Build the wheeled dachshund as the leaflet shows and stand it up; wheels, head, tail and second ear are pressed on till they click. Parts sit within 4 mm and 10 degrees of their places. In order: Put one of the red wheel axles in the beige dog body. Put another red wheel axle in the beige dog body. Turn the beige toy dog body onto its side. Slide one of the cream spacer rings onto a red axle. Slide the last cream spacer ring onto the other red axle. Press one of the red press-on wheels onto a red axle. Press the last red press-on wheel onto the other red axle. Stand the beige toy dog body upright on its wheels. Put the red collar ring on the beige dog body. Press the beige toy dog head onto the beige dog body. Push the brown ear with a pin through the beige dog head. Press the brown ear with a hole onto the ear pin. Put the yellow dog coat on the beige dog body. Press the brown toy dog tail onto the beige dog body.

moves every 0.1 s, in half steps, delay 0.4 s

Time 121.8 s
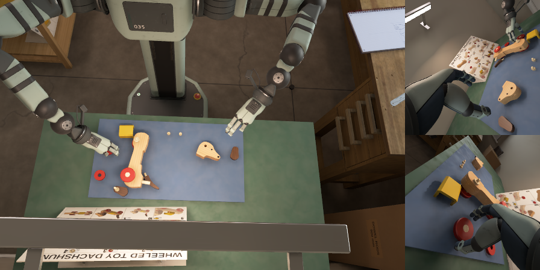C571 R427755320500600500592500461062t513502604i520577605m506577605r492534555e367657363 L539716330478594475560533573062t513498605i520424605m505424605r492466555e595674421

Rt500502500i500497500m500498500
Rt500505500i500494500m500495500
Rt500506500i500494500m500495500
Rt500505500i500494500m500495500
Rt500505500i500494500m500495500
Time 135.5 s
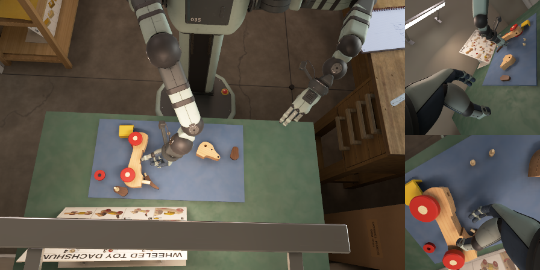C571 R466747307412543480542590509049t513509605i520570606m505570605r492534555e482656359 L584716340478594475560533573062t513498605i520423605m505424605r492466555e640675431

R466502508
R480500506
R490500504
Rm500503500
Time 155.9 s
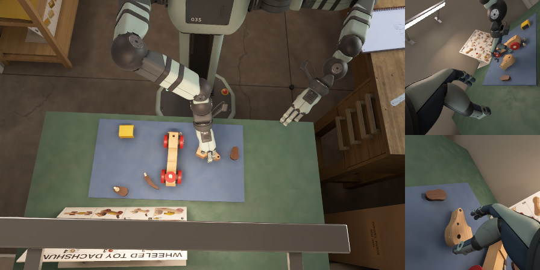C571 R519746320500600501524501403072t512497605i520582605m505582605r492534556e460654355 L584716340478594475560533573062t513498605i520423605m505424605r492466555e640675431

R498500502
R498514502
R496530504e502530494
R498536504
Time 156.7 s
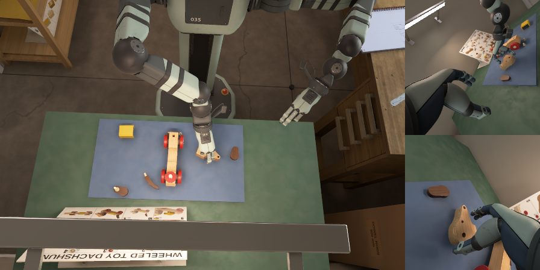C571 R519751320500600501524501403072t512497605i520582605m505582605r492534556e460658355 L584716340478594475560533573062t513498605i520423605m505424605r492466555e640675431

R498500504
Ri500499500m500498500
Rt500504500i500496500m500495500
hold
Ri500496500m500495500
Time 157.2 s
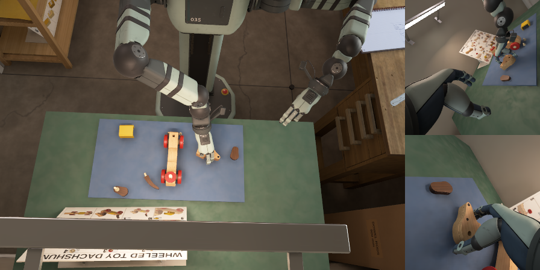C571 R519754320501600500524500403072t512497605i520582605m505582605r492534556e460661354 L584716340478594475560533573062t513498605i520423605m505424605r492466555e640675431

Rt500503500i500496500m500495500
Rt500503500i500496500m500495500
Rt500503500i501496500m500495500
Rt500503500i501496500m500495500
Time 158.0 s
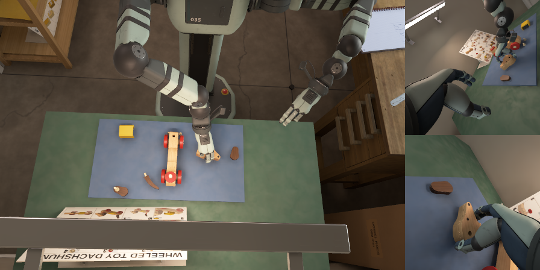C571 R519754320501600500524500403057t512503605i520574605m505572605r492534556e460661354 L584716340478594475560533573062t513498605i520423605m505424605r492466555e640675431

R498498502t501511500i500494500m500497499r500500498
Rt501518499i499491500m500494498
Rt501517499m500492498r500500497
Rt501517499i499491500m500490498
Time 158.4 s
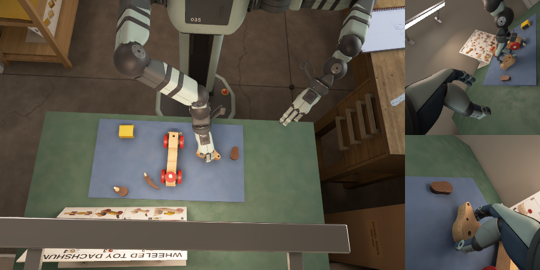C571 R519754320501600500524500403056t512502605i520575605m505567605r492534556e460661354 L584716340478594475560533573062t513498605i520423605m505424605r492466555e640675431

R498494502r500500498
R498480502t500517499i500491500m500490498r500500498
R496462500502502498500r500500498
R490448494508508488500
R482442488514514476500t501518498i500492499r500500498
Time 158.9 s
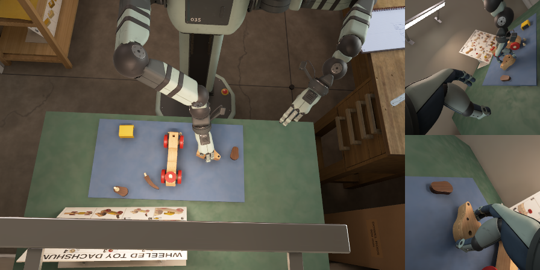C571 R519754320501600500524500403051t513506605i519572606m505567605r492534553e460661354 L584716340478594475560533573062t513498605i520423605m505424605r492466555e640675431

R474440482522520464500
R468442478526524458500
R464450474526526456500r500501498
R464456472526528456500
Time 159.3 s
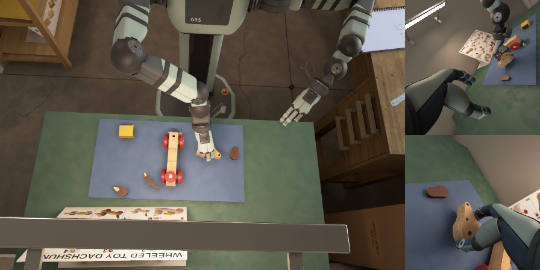C571 R518748320504600502522502402051t512505605i520571606m506567605r492534551e457657355 L584716340478594475560533573062t513498605i520423605m505424605r492466555e640675431

R460466470526526456500
R458474468526526456500e430536523
R456480468526526458500r500501499e442540521
R456482466526526458500
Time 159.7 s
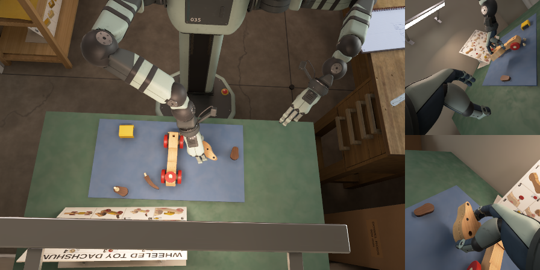C571 R513736315533593516508514401051t512505604i520571605m506567605r492534549e440655358 L584716340478594475560533573062t513498605i520423605m505424605r492466555e640675431

R456482466526528458500
R456482468526528458500
R458482468526526456500
R456482468526526456500
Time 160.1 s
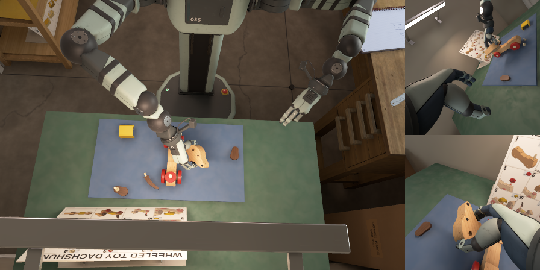C571 R506730309563574523496532405051t512505604i520571605m506567605r492535547e425661363 L584716340478594475560533573062t513498605i520423605m505424605r492466555e640675431

R456482466526528458500
R454482464526528458500
R454484464526528458500
R454490464526526460500
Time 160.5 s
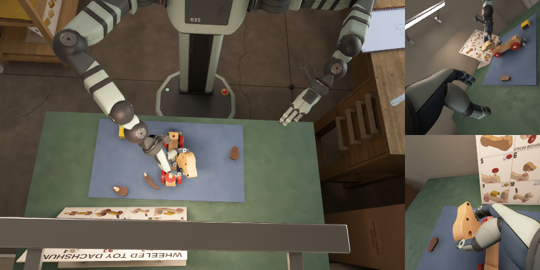C571 R498725301586547520491552415051t512506604i520571605m506567605r492536547e417668367 L584716340478594475560533573062t513498605i520423605m505424605r492466555e640675431

R468510476520520468500
R486530492512514480500
R498528502
hold
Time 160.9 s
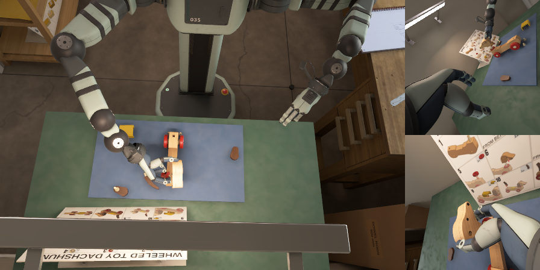C571 R489721293598516507494569428051t512506604i520571605m506567605r492536547e413675370 L584716340478594475560533573062t513498605i520423605m505424605r492466555e640675431

hold
hold
hold
Rt502518499i500492500m499490498r500501500
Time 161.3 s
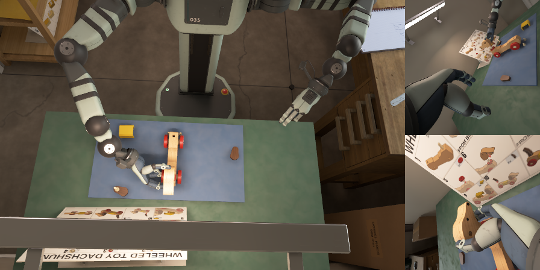C571 R485724289600499497499577436051t512506604i520571605m506567605r492536547e413682371 L584716340478594475560533573062t513498605i520423605m505424605r492466555e640675431

R498500500502500500500
R498504498506502502500
R496506498508502502500
R496508498506502502500
R498510502
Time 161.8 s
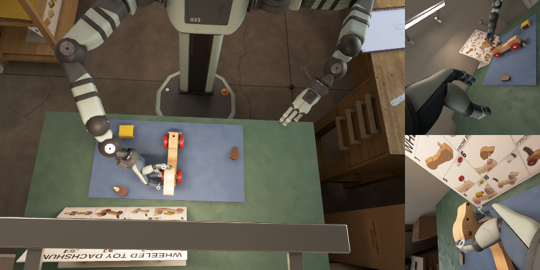C571 R485724289600500497499577436051t512506604i520571605m506567605r492536547e413682371 L584716340478594475560533573062t513498605i520423605m505424605r492466555e640675431

R500510502
R500510502
R500512504
R498516504
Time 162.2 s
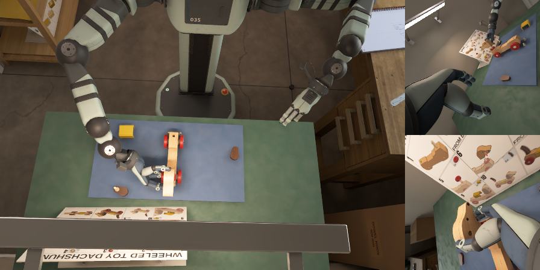C571 R485726288600501496497580440051t513506605i520572605m505567605r492536547e414681370 L584716340478594475560533573062t513498605i520423605m505424605r492466555e640675431

R498518504t498519498m499493498
R500496502t495520498i501494499
R500486500
hold
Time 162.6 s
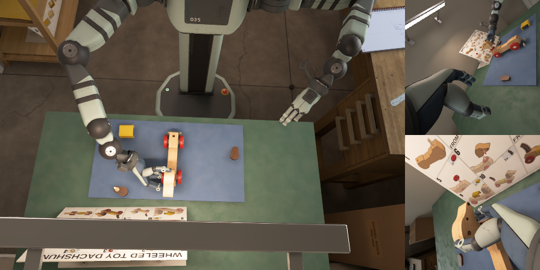C571 R485727288600501496497580439051t515504605i520571605m505565605r492536547e415682370 L584715340478594475560533573062t513498605i520423605m505424605r492466555e640675431

Rt501518499m499490498
hold
hold
hold
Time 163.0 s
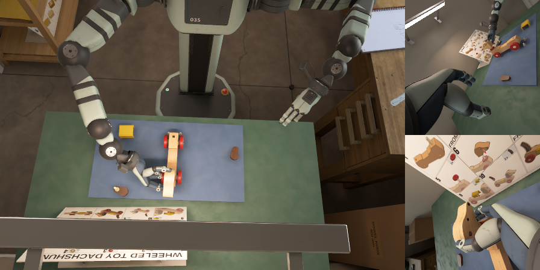C571 R485728288600501496497580440051t512505604i520571605m505567605r492536547e415682370 L584716340478594475560533573062t513498605i520423605m505424605r492466555e640675431

R498496504t503518499
R498492504
R498490502502498502500
R500492500504494506500
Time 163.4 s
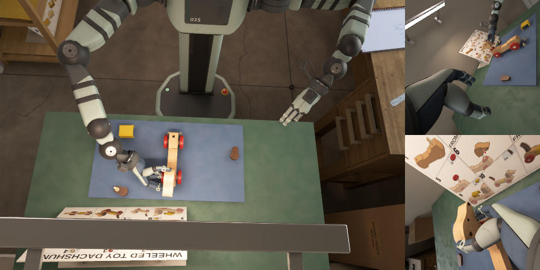C571 R485728288600501496497580440051t511505604i520571605m505567605r492536547e415682370 L584716340478594475560533573062t513498605i520423605m505424605r492466555e640675431

R500496500504492506500
R500502500
R498508502
R498512504
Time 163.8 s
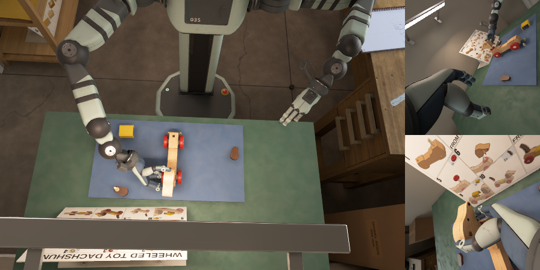C571 R485727288600502497497580440051t512505605i520571605m505567605r492536547e414681370 L584716340478594475560533573062t513498605i520423605m505424605r492466555e640675431

R498514504
R500516504
R498498502t496520498i500493500m500493498
Rt493520498
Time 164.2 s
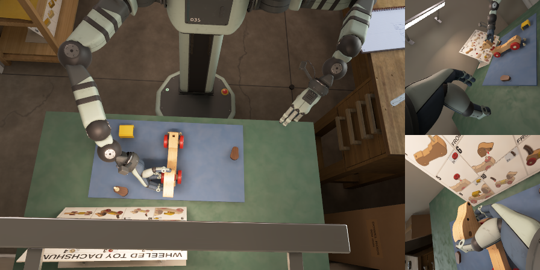C571 R485727288600504500497581442051t513505605i520571605m505566605r492536547e416680368 L584716340478594475560533573062t513498605i520423605m505424605r492466555e640675431

hold
hold
hold
hold
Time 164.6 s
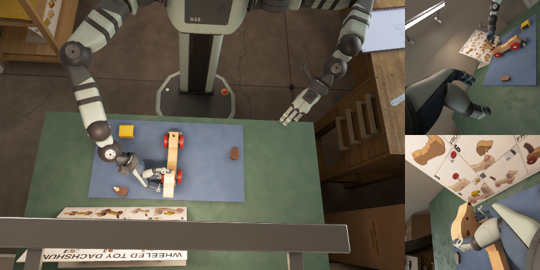C571 R485728288600504500497581441051t517504605i520571605m505565605r492536547e417681368 L584716340478594475560533573062t513498605i520423605m505424605r492466555e640675431

R498502504
R498498504
R498494504
R500494506498500500500
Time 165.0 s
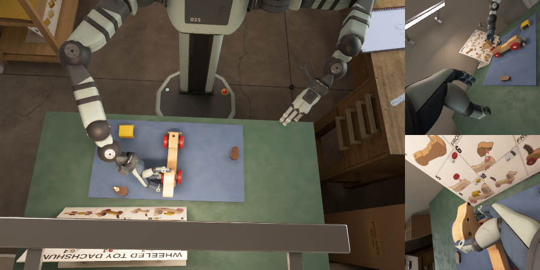C571 R485727288600504500497581442051t513504605i520571605m505566605r492536547e417680368 L584716340478594475560533573062t513498605i520423605m505424605r492466555e640675431

R500498508496498498500
R500504508t502518499m499490498
R498508504
R498508502
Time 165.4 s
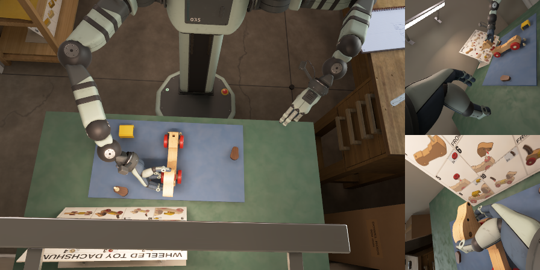C571 R485727288600504500497581442051t511505604i520571605m505566605r492536547e416680368 L584716340478594475560533573062t513498605i520423605m505424605r492466555e640675431

R498510502t504518499
R500512504
R500512504
R498514504t499519498m500491498
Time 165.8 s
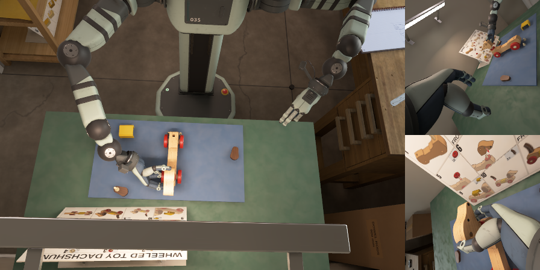C571 R485728289600504501498580440051t510505604i520571605m505567605r492536547e416681369 L584716340478594475560533573062t513498605i520423605m505424605r492466555e640675431

R498514504
hold
Rt497519498m499492498
hold
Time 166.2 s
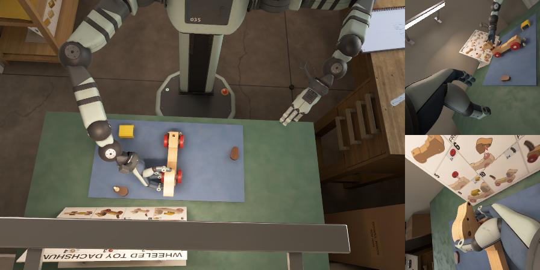C571 R485729289600503501498580440051t515504605i520571605m505566605r492536547e416682369 L584716340478594475560533573062t513498605i520423605m505424605r492466555e640675431

hold
R498506502
R498512502
R498516504
